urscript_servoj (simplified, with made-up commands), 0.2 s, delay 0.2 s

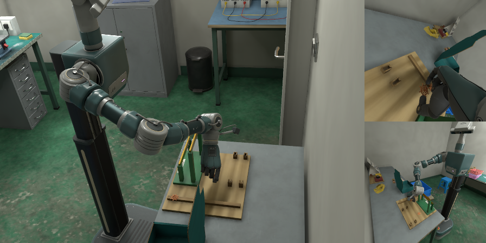R joints 70 12 -104 81 53 -103 134, 515 -41 854, -14 -9 -99, 47 -88 1, 19, tips 17 23 107, 18 69 108, 6 44 65, -10 41 57, -21 40 52. Torso joints 783. Base. Camera 956 -1072 1938, -38 72 -58, 91 40 -10
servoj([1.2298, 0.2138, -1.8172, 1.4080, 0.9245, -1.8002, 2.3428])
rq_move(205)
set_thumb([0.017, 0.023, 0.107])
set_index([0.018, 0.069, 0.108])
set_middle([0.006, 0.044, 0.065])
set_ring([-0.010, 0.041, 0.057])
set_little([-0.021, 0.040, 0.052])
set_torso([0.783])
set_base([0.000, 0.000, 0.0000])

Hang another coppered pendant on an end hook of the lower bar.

servoj([1.4020, 0.2799, -1.8817, 1.7442, 0.8125, -1.7688, 2.1039])
rq_move(244)
set_thumb([0.017, 0.032, 0.103])
set_index([0.019, 0.060, 0.104])
set_middle([0.006, 0.045, 0.063])
set_ring([-0.011, 0.043, 0.056])
set_little([-0.021, 0.041, 0.051])
set_base([0.000, 0.000, -0.0002])
